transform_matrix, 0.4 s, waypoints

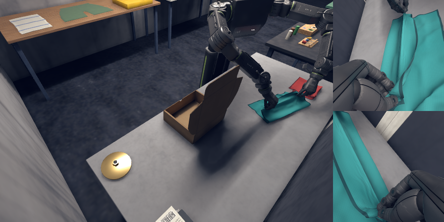R 568 -70 59, 1 0 -100, 79 61 1, 0, tips 13 32 105, 20 37 104, 7 41 107, -9 36 47, -18 35 43. L 531 202 58, -19 -2 -98, -68 72 11, 0, tips 14 -35 103, 20 -46 105, 5 -44 104, -9 -36 47, -19 -35 43. Base. Camera 1104 -864 796, -66 22 -71, 31 95 1
right matrix: -0.608 0.794 0.010 0.568 0.794 0.608 0.001 -0.070 -0.005 0.008 -1.000 0.059; gripper: 0.000; thumb: 0.013 0.032 0.105; index: 0.020 0.037 0.104; middle: 0.007 0.041 0.107; ring: -0.009 0.036 0.047; little: -0.018 0.035 0.043
left matrix: -0.708 -0.681 -0.187 0.531 -0.690 0.724 -0.024 0.202 0.152 0.112 -0.982 0.058; gripper: 0.000; thumb: 0.014 -0.035 0.103; index: 0.020 -0.046 0.105; middle: 0.005 -0.044 0.104; ring: -0.009 -0.036 0.047; little: -0.019 -0.035 0.043
base: 0.000 0.000 0.000

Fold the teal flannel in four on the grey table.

right matrix: -0.610 0.793 0.007 0.561 0.793 0.610 0.001 -0.069 -0.004 0.006 -1.000 0.056; gripper: 0.001; thumb: 0.014 0.048 0.098; index: 0.017 0.031 0.102; middle: 0.004 0.031 0.101
left matrix: -0.705 -0.688 -0.173 0.526 -0.695 0.718 -0.024 0.201 0.141 0.103 -0.985 0.055; gripper: 0.001; thumb: 0.014 -0.044 0.099; index: 0.018 -0.039 0.103; middle: 0.005 -0.040 0.102; ring: -0.009 -0.036 0.046; little: -0.018 -0.035 0.043
